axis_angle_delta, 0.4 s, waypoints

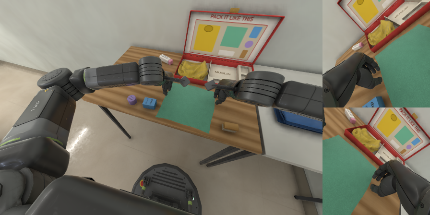R 490 -139 70, 7 0 -100, 100 2 7, 17, tips 15 31 124, 21 63 125, 4 63 126, -13 63 122, -28 66 109. L 504 91 58, 4 0 -100, -99 12 -4, 18, tips 15 -30 125, 21 -63 126, 4 -63 125, -12 -64 121, -28 -66 109. Base. Camera 148 19 454, 53 16 -83, 24 -97 -4

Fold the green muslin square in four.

right position: -1.4 0.7 -3.2; rotation: 0.05 0.24 -0.97 7.6; thumb: 0.0 0.0 0.0; index: 0.0 -0.1 0.0; middle: 0.0 -0.1 0.0; ring: 0.0 0.0 0.0; little: 0.0 0.0 0.0
left position: -0.1 -0.1 -2.9; rotation: -0.14 0.91 0.38 0.2; gripper: 1.7; thumb: 0.0 0.0 0.0; index: 0.0 0.0 0.0; middle: 0.0 0.0 0.0; ring: 0.0 0.0 0.0; little: 0.0 0.1 0.0
